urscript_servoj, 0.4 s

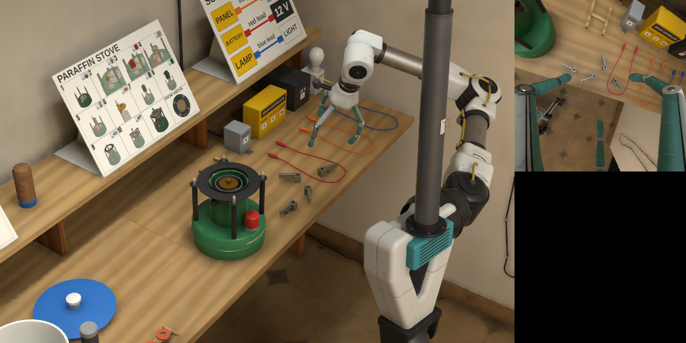R joints 114 62 -82 106 -92 98 -52, 560 -275 252, 34 -5 -94, 7 -99 7, 128, tips 0 -70 199, 61 35 199, -61 35 199. Torso joints 261. Base. Camera -728 1181 1534, 59 -54 -59, -67 -75 2
servoj([1.9929, 1.0790, -1.4287, 1.8472, -1.5983, 1.7107, -0.9012])
rq_move(68)
set_thumb([0.000, -0.070, 0.199])
set_index([0.061, 0.035, 0.199])
set_middle([-0.061, 0.035, 0.199])
set_torso([0.261])
set_base([0.000, 0.000, 0.0000])

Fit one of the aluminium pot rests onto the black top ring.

servoj([1.8967, 1.1353, -1.4470, 1.8014, -1.6292, 1.5975, -0.9403])
rq_move(97)
set_thumb([0.000, -0.060, 0.199])
set_index([0.051, 0.029, 0.199])
set_middle([-0.052, 0.030, 0.199])
set_base([0.000, 0.000, -0.0001])
